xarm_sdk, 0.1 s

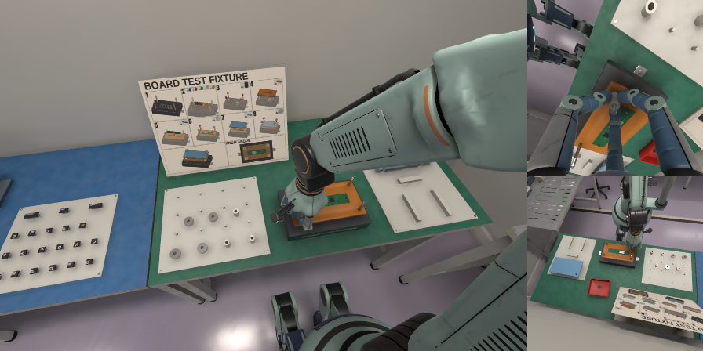R 278 60 93, -1 0 -100, 100 0 -1, 10, tips 0 -14 145, 11 6 145, -11 6 145. Base. Head -10 56. Camera 50 198 643, 55 -10 -83, -17 -98 0
arm.set_servo_cartesian([277.5, 60.4, 92.7, -179.6, 0.2, 89.8])
arm.set_gripper_position(59)
arm.move_thumb(0.0, -13.5, 145.3)
arm.move_index(10.9, 5.8, 145.3)
arm.move_middle(-11.3, 6.2, 145.4)
base.move(0.0, 0.0, 0.0)
head.move(-10.0, 55.9)

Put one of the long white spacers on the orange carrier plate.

arm.set_servo_cartesian([276.6, 60.5, 85.7, -179.7, 0.2, 89.8])
arm.set_gripper_position(0)
arm.move_thumb(0.0, -2.7, 140.0)
arm.move_index(-1.4, -2.6, 137.4)
arm.move_middle(1.1, -2.2, 138.1)
